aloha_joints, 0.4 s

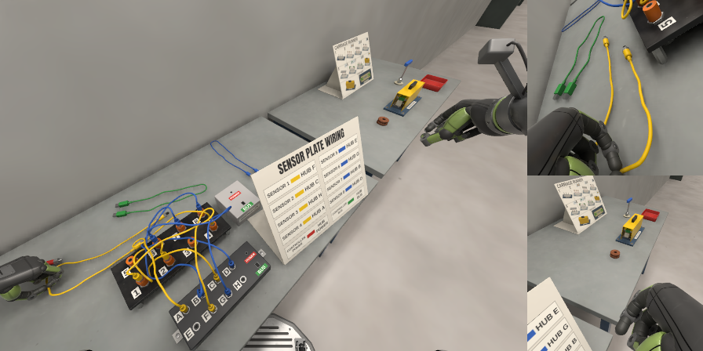R joints 39 60 -2 122 55 -101 75, 466 -356 342, 30 36 -88, 77 -64 0, 11, tips 18 29 107, 17 66 108, 7 44 74, -10 40 66, -21 39 59. L joints -41 49 46 86 96 -70 -72, 240 568 22, 0 0 -100, -85 53 0, 0, tips 18 -36 107, 21 -50 108, 6 -45 63, -10 -43 56, -22 -42 51. Torso joints 452. Base. Head 0 48. Camera 99 1 619, 67 0 -74, 0 -100 0
[-0.717, 0.854, 0.801, 1.500, 1.667, -1.230, -1.248, 0.00, 0.018, -0.036, 0.107, 0.021, -0.050, 0.108, 0.006, -0.045, 0.063, -0.010, -0.043, 0.056, -0.022, -0.042, 0.051, 0.673, 1.055, -0.037, 2.126, 0.969, -1.754, 1.306, 0.11, 0.018, 0.029, 0.107, 0.017, 0.066, 0.108, 0.007, 0.044, 0.074, -0.010, 0.040, 0.066, -0.021, 0.039, 0.059, 0.452, 0.000, 0.000, 0.000, 0.000, 0.839]

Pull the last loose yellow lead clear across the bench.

[-0.767, 0.836, 0.917, 1.353, 1.712, -1.324, -1.406, 0.00, 0.018, -0.044, 0.103, 0.021, -0.045, 0.104, 0.006, -0.045, 0.063, -0.010, -0.043, 0.056, -0.021, -0.042, 0.051, 0.674, 1.055, -0.037, 2.127, 0.968, -1.755, 1.306, 0.12, 0.018, 0.029, 0.107, 0.018, 0.066, 0.107, 0.007, 0.044, 0.074, -0.010, 0.040, 0.065, -0.021, 0.039, 0.059, 0.452, 0.000, 0.000, 0.000, -0.001, 0.837]
